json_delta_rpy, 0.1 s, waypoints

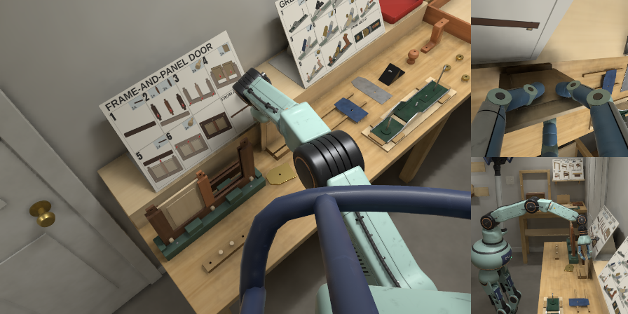R 737 -18 981, 24 -34 -91, -18 -94 30, 17, tips 0 -16 147, 15 9 147, -14 9 148. Base. Camera 26 263 1890, 56 -11 -82, -32 -94 -10

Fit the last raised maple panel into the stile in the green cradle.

{"arm": {"position": {"x": 0.0, "y": 0.0, "z": 50.0}, "rotation": {"roll": -0.4, "pitch": 0.2, "yaw": 0.0}, "grip": 0.02, "thumb": {"thumb_x": 0.0, "thumb_y": 3.4, "thumb_z": -1.4}, "index": {"index_x": -3.7, "index_y": 0.4, "index_z": -1.0}, "middle": {"middle_x": 8.1, "middle_y": -5.2, "middle_z": -3.8}}, "base": {"forward": -0.1, "left": 0.3, "turn_left": 0.0}}
